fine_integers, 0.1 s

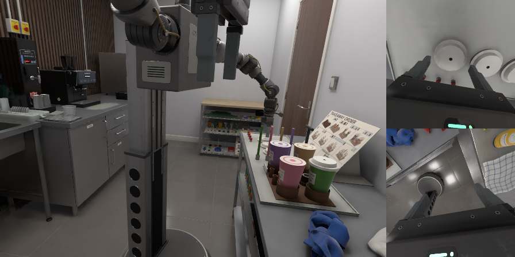R 371 -512 461, 0 0 -100, 0 -100 0, 110. L 393 645 68, 0 0 -100, 26 -97 0, 92. Base. Camera 462 -822 463, -37 89 -27, 92 39 5
37132,-51161,46092,-31415,5,-2,11000,39323,64488,6789,31134,4090,-57,9205,0,0,0

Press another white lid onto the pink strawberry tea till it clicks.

37145,-51229,46064,-31412,1,-4,11000,39302,64418,6601,31171,4106,-17,9205,0,-1,3
